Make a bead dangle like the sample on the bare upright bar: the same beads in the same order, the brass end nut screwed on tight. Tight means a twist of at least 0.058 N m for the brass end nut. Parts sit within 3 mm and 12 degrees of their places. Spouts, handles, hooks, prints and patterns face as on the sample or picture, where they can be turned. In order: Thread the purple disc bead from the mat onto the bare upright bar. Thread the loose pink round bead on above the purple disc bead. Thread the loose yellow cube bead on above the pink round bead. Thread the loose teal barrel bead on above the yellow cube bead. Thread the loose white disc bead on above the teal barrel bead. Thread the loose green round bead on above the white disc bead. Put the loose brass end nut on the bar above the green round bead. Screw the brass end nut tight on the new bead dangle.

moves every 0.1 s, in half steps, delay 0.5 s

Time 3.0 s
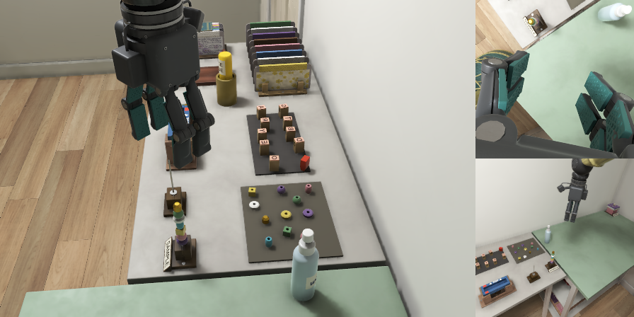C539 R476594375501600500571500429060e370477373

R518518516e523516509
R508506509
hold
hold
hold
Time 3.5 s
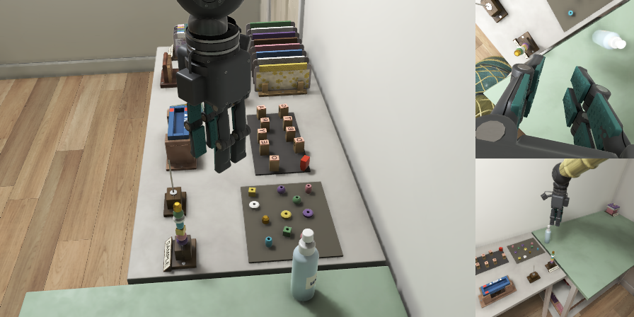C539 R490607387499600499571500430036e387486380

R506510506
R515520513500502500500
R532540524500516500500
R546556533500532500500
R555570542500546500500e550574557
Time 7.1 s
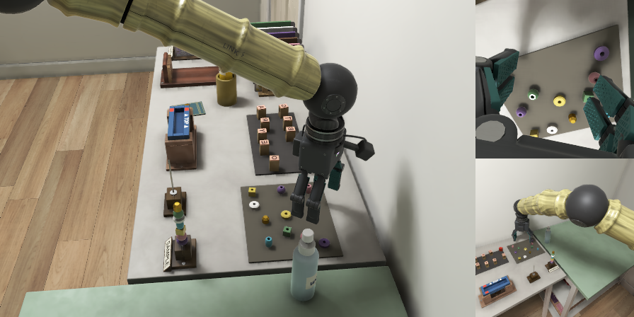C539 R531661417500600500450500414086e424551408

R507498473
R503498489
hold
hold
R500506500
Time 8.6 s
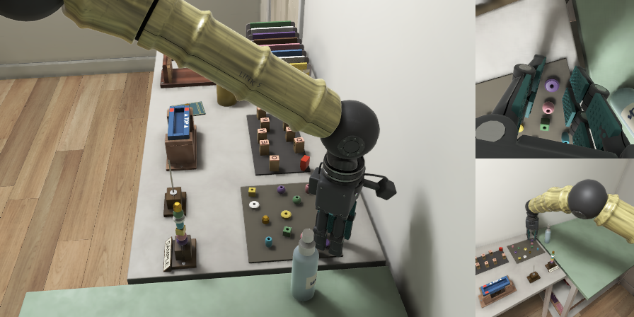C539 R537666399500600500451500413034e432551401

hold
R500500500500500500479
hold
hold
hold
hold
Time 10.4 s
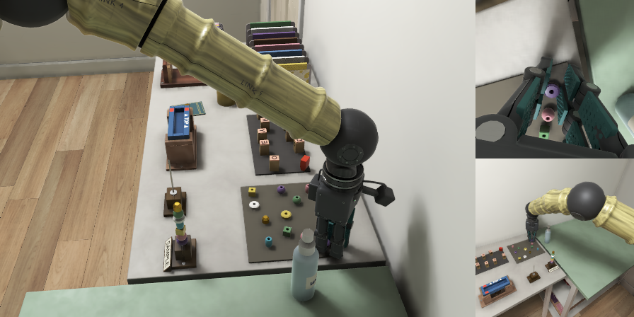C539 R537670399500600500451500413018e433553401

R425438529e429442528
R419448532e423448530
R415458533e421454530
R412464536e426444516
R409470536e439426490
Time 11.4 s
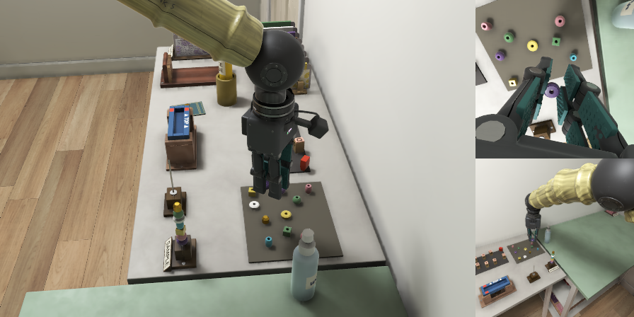C539 R507642410501600500451500413018e404528411

R415488533e471450464
R425492529e473462476
R445496524e482476481
R466498514e493486487
R486500506
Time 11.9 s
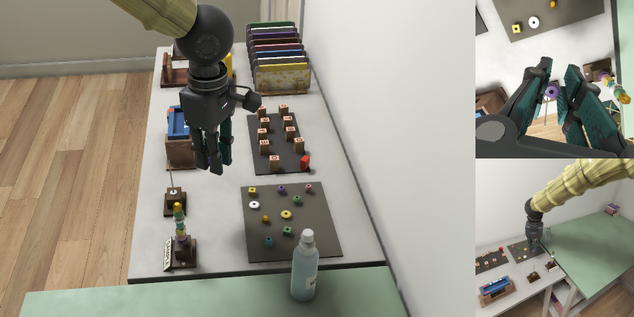C539 R482637420501600500451500413018e392506401

hold
hold
hold
R496504501
R494510503
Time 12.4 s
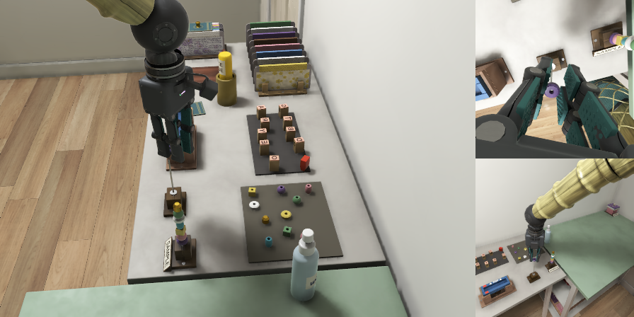C539 R467636426500600500451500413018e385497394

R494514503
R494516503
R496518501
R499520501
R500526500
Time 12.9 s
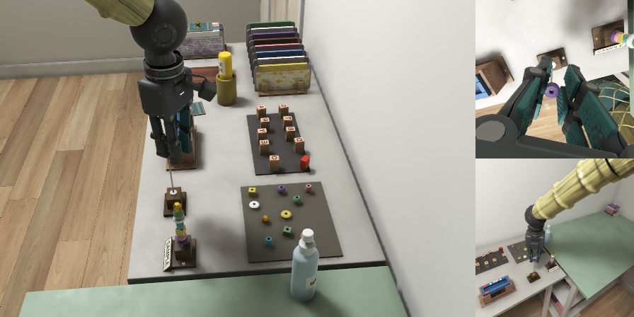C539 R466637426500600500451500413018e386496394

R500534500
R500550500
R500562500
R499564501
R499558501
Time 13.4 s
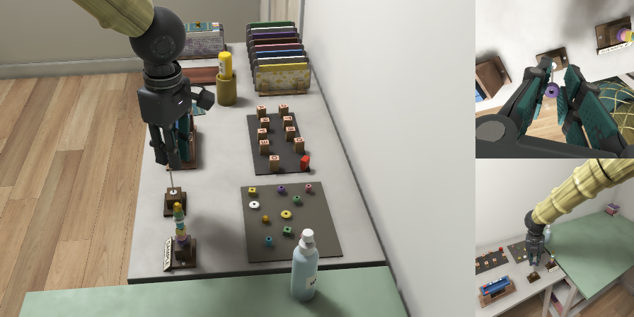C539 R465642427500600500451500413018e387498396

R499540499
R499522499
R499512499
R500508500
hold
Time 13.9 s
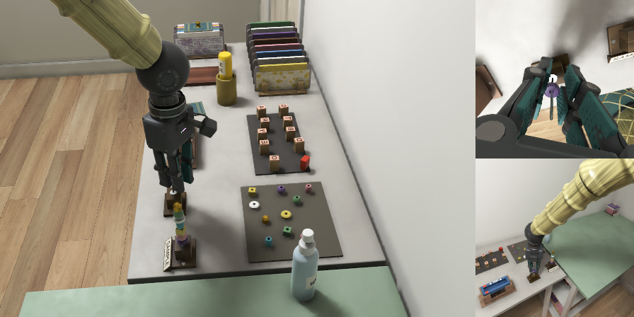C539 R466657427500600500451500413018e394505399

hold
hold
hold
R500500500500500500512
hold
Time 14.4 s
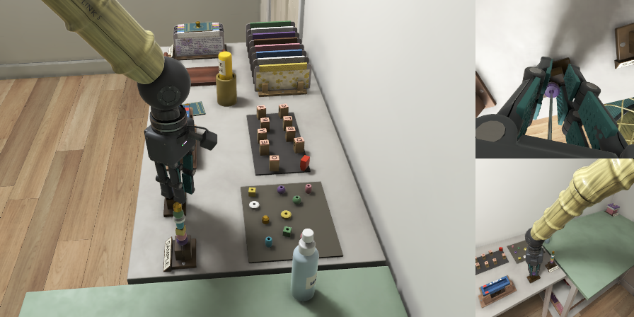C539 R466662427500600500451500413018e398509401

hold
hold
R497496500
R497486500
R500470500
R500444500
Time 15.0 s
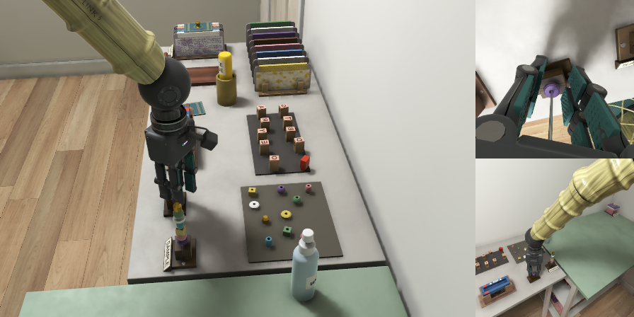C539 R466662427500600500451500413030e398509401

R506428497
R533444488
R565476475
R589506465
R598516463
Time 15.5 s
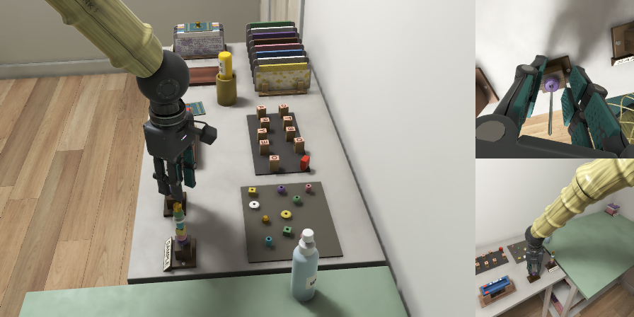C539 R465658427500600500451500413031e396507400

R599518461
R598518463
R598520463
R598522463
R598522460
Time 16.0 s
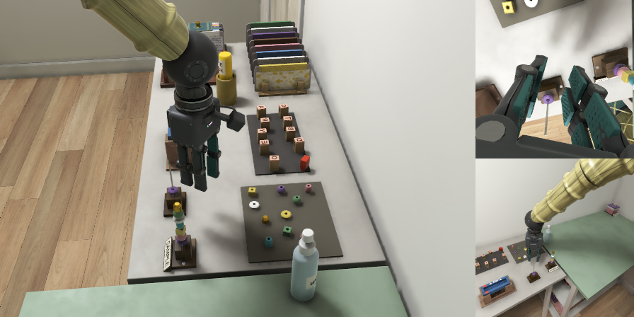C539 R480649421499600500451500413031e400504394

R594524461
R588526464
R579526470e552550482
R555522479e535540490
R531516489
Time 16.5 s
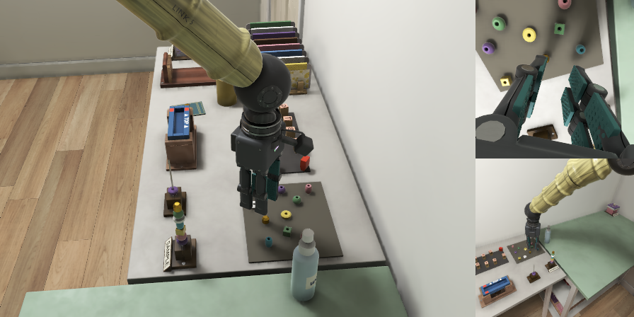C539 R505654412499600500451499413031e420515388

R510508496
hold
hold
hold
hold
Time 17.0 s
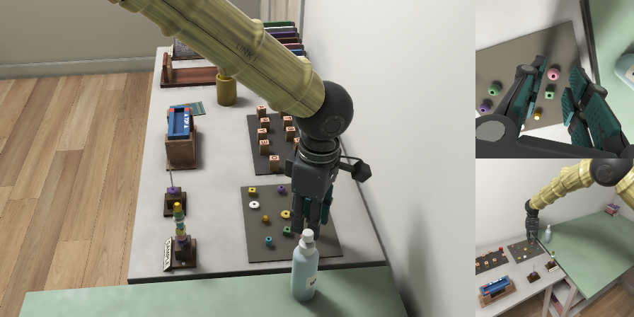C539 R527661402499600500451499413031e435528382

R499498501
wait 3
R500504500
R500510500
R499516499
R499518499
R499522499
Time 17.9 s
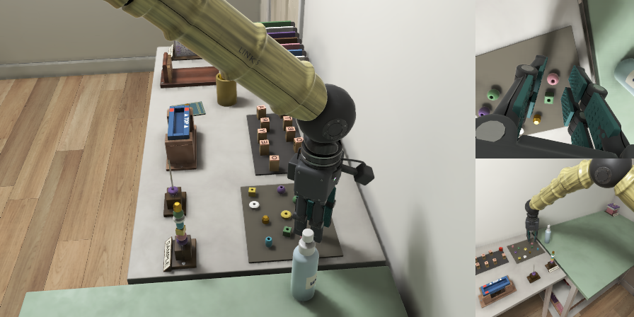C539 R528662402500600500451500413031e437530382

R499524501
R499518501
R499510501
R499506499
R499504499
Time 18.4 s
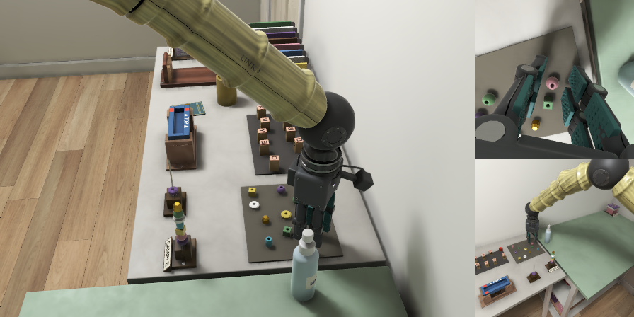C539 R528665402500600500451500413031e438531382

hold
R499500501500500500480
hold
hold
hold
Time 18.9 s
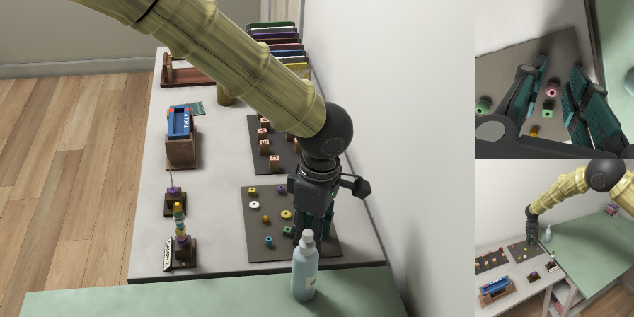C539 R528669402500600500451500413031e439534382

hold
R500500500500500500494
hold
hold
hold
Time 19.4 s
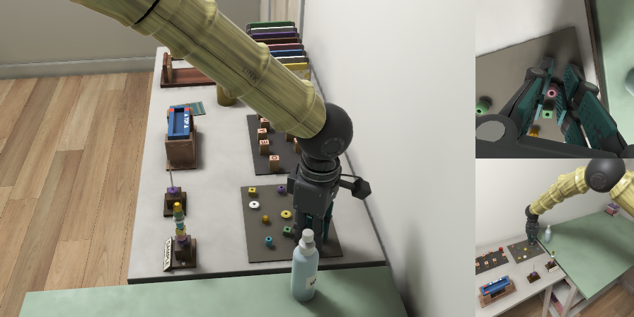C539 R528670402500600500451500413016e439534382

hold
hold
R499500499
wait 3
R499488501
R494474503
R482452507
R467434512
R447428521
R433434526
R422442532
R418450533
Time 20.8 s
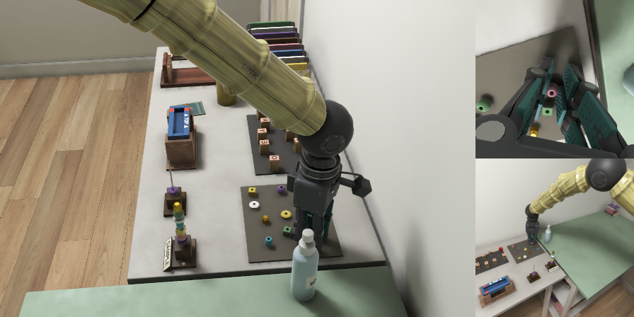C539 R528668402500600500451500413016e438533382

R413456535
R412462536
R412466536
R409470536
R406472536e423466522
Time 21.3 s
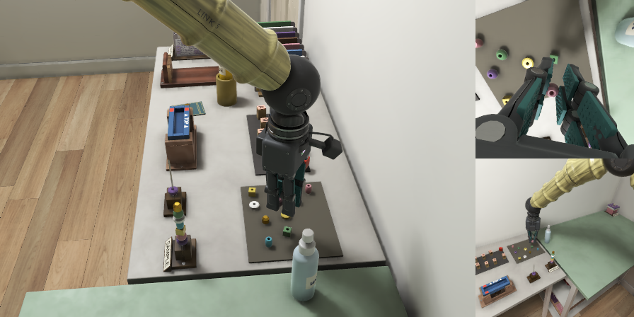C539 R513651408500600500451501413016e424516385

R408474537
R415480536
R428484529
R447490521
R467494512
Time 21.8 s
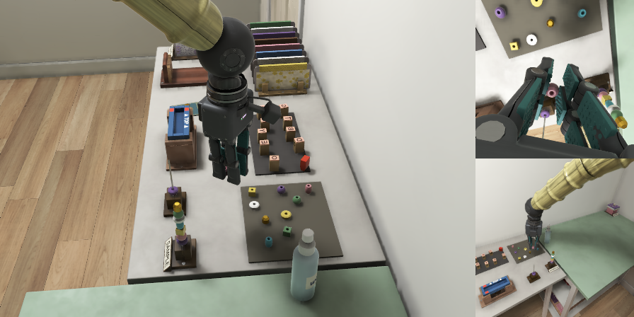C539 R489641417500600500451500413016e404503390

R484498507
hold
hold
hold
R497506500
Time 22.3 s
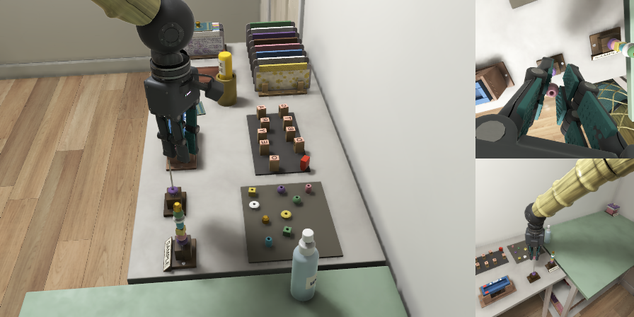C539 R470636425500600500451500413016e386496394

R494512503
R494516503
R494518503
R496518501
R497518500
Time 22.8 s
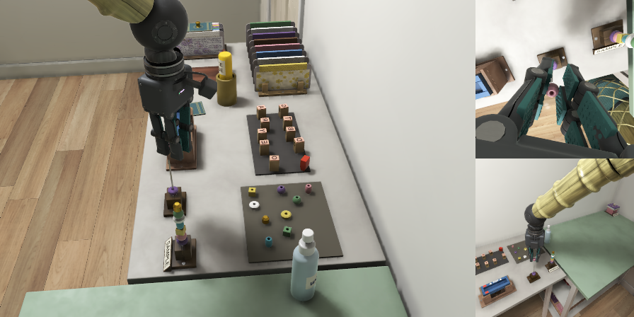C539 R467635426500600500451500413016e385496394

R500522500
R500530500
R500546500
R499560499
R500560500
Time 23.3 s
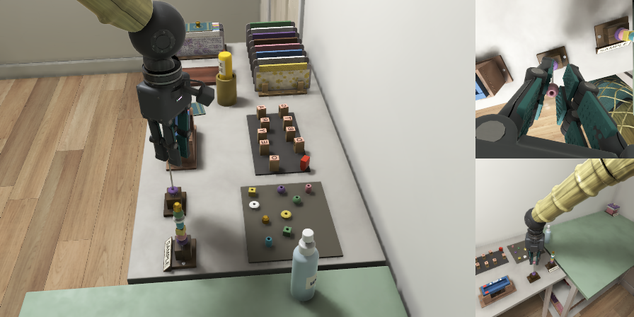C539 R465640427500600500451500413016e386498395

R500552500
R499536501
R497520500
R499510499
R499508499
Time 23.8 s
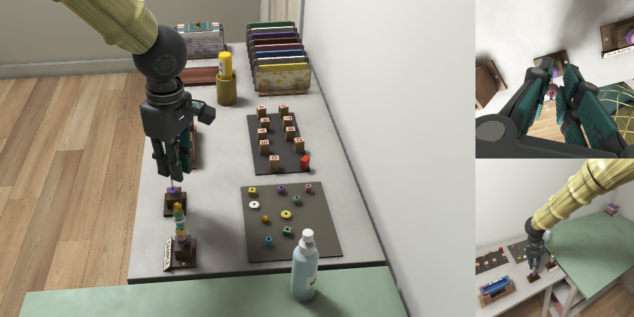C539 R465650427500600500451500413016e392503398

hold
hold
R500502500500500500511
hold
hold
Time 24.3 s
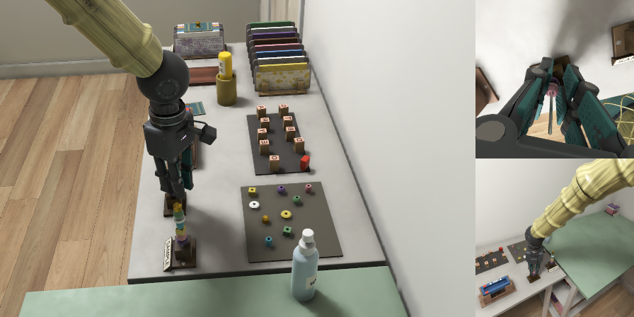C539 R465659427500600500451500413016e396508400

hold
R499496501
R500486500
R500470500
R500440500
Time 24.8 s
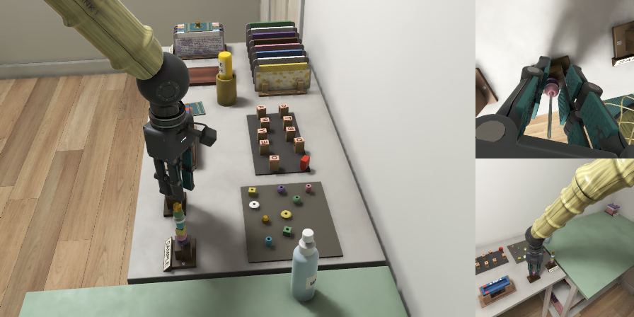C539 R465660427500600500451500413022e397508400

R501416501500496500500
R508406503500480500500e466456474
R520414506500462500500e486462466
R539444512500442500500
R555476516500428500500
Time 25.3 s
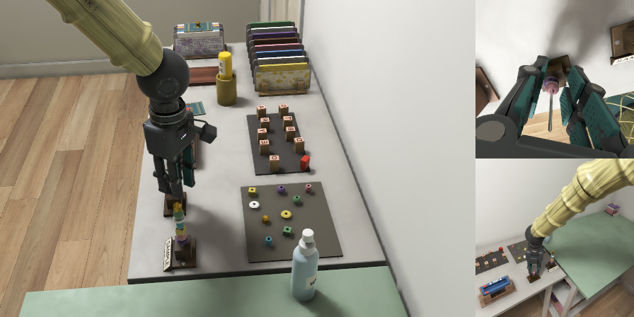C539 R465657427500600500451500413027e395506399

R562506518500422500500
R562524518500420500500
R559536518500422500500
R554542517503422500500
R551546515503422500500
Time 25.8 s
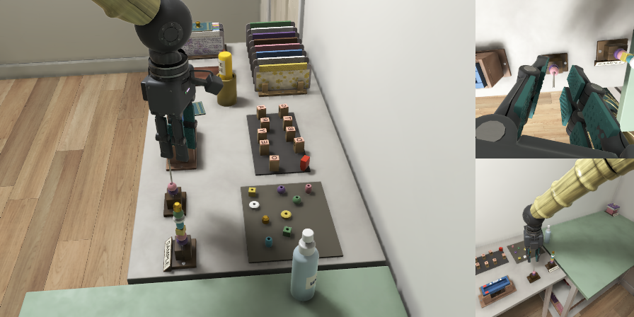C539 R470636428500600500476500403027e391496391

R549546513501422499500
R545550515501422499500
R542552515501422499500
R539550512501426499500
R534546509501434499500
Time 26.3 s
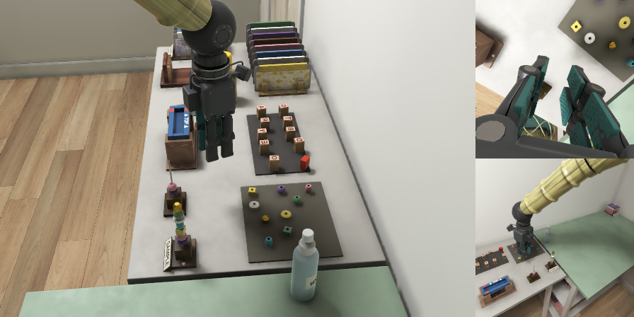C539 R485641432500600499541500409027e414504382

R523536506501454499500
R513526504501476499500
R504512504500490500500
hold
hold
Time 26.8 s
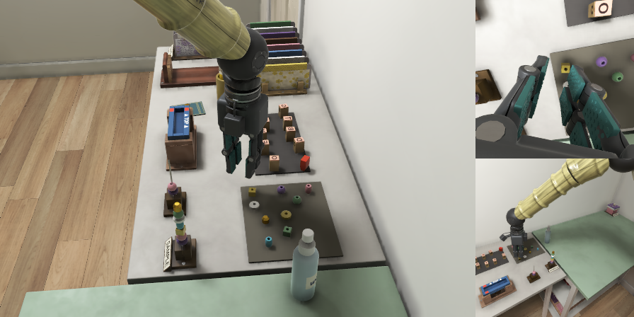C539 R499656436500600500594500467027e434518375

hold
R499506499
R499512499
R499518499
R499518499
